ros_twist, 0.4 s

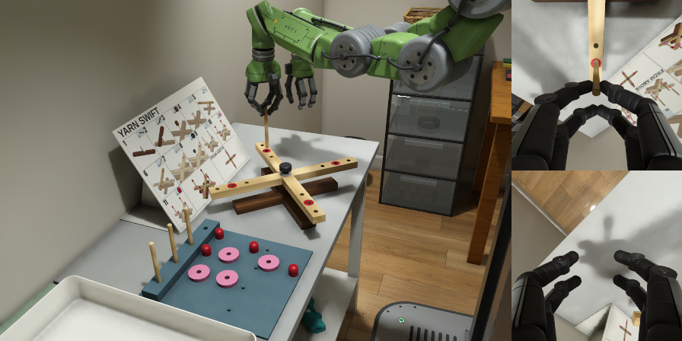R 556 -333 140, 0 0 -100, -72 70 0, 45, tips 19 -30 147, 18 30 147, -18 30 146, -18 -30 146. L 593 -86 210, 8 -8 -99, 77 64 1, 5, tips 19 9 146, 18 -11 146, -18 -4 146, -18 7 146. Base. Camera 143 1050 703, 34 -80 -49, -93 -36 -5

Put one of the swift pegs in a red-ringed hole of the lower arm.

right_twist: {linear: {x: 0.001, y: -0.001, z: -0.001}, angular: {x: 0.00, y: 0.00, z: 0.00}}
right_gripper: {position: 0.045}
right_thumb: {thumb_x: 0.000, thumb_y: 0.000, thumb_z: 0.000}
right_index: {index_x: 0.000, index_y: 0.000, index_z: 0.000}
right_middle: {middle_x: 0.000, middle_y: 0.000, middle_z: 0.000}
right_ring: {ring_x: 0.000, ring_y: 0.000, ring_z: 0.000}
left_twist: {linear: {x: 0.009, y: -0.011, z: -0.016}, angular: {x: 0.00, y: 0.00, z: 0.00}}
left_gripper: {position: 0.000}
left_thumb: {thumb_x: 0.000, thumb_y: 0.000, thumb_z: 0.000}
left_index: {index_x: 0.000, index_y: 0.000, index_z: 0.000}
left_middle: {middle_x: 0.000, middle_y: 0.000, middle_z: 0.000}
left_ring: {ring_x: 0.000, ring_y: 0.000, ring_z: 0.000}
cmd_vel: {linear: {x: 0.000, y: 0.000}, angular: {z: 0.000}}
